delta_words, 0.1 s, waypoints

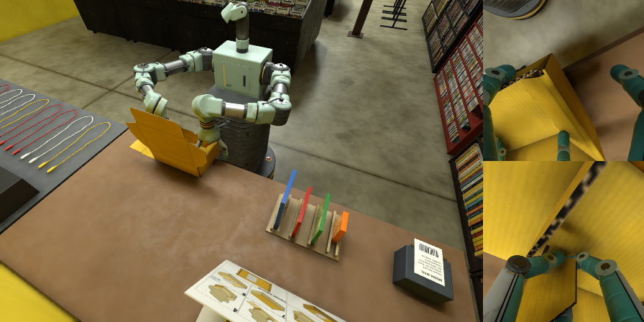R -351 752 693, -7 99 -14, 89 0 -46, 0, tips 0 -7 144, 3 9 144, -5 3 146. L -131 708 658, 0 100 0, 91 0 -41, 125, tips 0 70 147, 61 -36 146, -61 -35 146. Base. Camera 768, 0 76 65, 100 0 0

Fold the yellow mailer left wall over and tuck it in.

R down 16 tipaway 1 open 37t500527482i473477471m533480467 L right 14 down 20 near 2 tipaway 1 tipright 8 close 15t500500500i496502501m503504502 B500500500
